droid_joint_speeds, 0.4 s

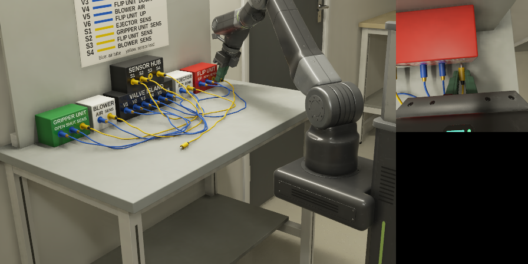R joints 18 57 49 13 53 -33, 761 -256 44, 40 6 -91, 15 -99 0, 13. Torso joints 406. Base. Camera -733 1213 589, 70 -63 -35, -68 -73 -4

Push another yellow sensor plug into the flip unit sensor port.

[-0.04, 0.10, -0.20, -0.05, 0.09, 0.08, 1.00, 0.000, -0.001, 0.000, -0.001]
